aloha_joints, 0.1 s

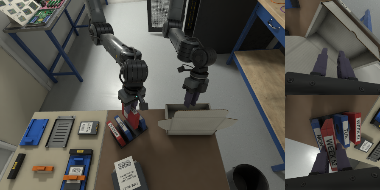R joints 48 -7 -32 57 19 -106 155, 643 -89 176, 7 -23 -97, 53 -82 23, 21. L joints 24 -13 4 87 30 -86 -8, 629 176 135, 40 -20 -89, -32 88 -34, 26. Torso joints 543. Base. Camera 952 -14 710, -57 -3 -82, 8 99 -9
[0.423, -0.234, 0.064, 1.516, 0.525, -1.502, -0.143, 0.27, 0.845, -0.115, -0.550, 0.996, 0.337, -1.853, 2.701, 0.22, 0.543, 0.000, 0.000, 0.000]

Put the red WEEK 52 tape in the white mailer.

[0.422, -0.234, 0.063, 1.517, 0.526, -1.501, -0.143, 0.27, 0.870, -0.070, -0.748, 1.085, 0.363, -1.915, 2.786, 0.00, 0.543, 0.000, 0.000, 0.000]
